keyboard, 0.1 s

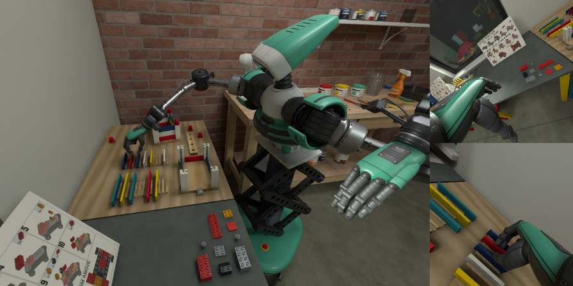R -368 553 811, -11 99 -5, -92 -13 -38, 16, tips 15 31 125, 23 62 125, 7 62 125, -10 40 66, -21 39 60. L 323 317 314, 0 100 -1, 92 0 39, 96, tips 15 12 123, 21 -106 124, 4 -106 125, -13 -107 122, -28 -104 102. Base. Camera 1385, 2 52 86, 100 -3 0

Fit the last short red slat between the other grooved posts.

R> a7 f3 w1 e3
